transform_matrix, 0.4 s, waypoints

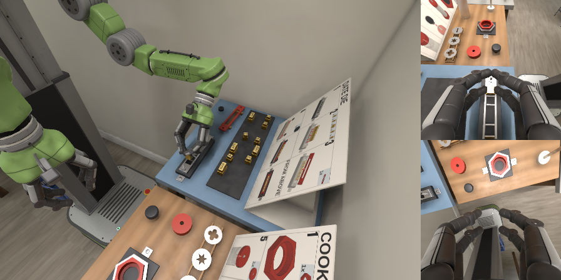R 425 -210 192, 4 3 -100, -24 -97 -4, 30, tips 18 -23 147, 18 22 146, -18 22 146, -18 -23 147. L 528 55 91, 0 -71 -71, -100 0 0, 0, tips 18 7 146, 18 -6 146, -18 -13 147, -18 13 147. Base. Camera 766 -280 566, -30 63 -72, 90 45 2
right matrix: 0.970 -0.239 0.044 0.425 -0.240 -0.970 0.030 -0.210 0.036 -0.039 -0.999 0.192; gripper: 0.030; thumb: 0.018 -0.023 0.147; index: 0.018 0.022 0.146; middle: -0.018 0.022 0.146; ring: -0.018 -0.023 0.147
left matrix: -0.003 -1.000 -0.001 0.528 -0.708 0.002 -0.706 0.055 0.706 -0.002 -0.708 0.091; gripper: 0.000; thumb: 0.018 0.007 0.146; index: 0.018 -0.006 0.146; middle: -0.018 -0.013 0.147; ring: -0.018 0.013 0.147
base: 0.000 0.000 0.000

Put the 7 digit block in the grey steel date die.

right matrix: 0.970 -0.239 0.044 0.425 -0.240 -0.970 0.030 -0.210 0.035 -0.039 -0.999 0.192; index: 0.018 0.023 0.147; middle: -0.018 0.023 0.147
left matrix: -0.004 -1.000 -0.004 0.527 -0.715 0.006 -0.699 0.054 0.699 0.000 -0.715 0.084; thumb: 0.018 0.005 0.145; index: 0.018 -0.003 0.145; middle: -0.018 -0.007 0.145; ring: -0.018 0.007 0.145
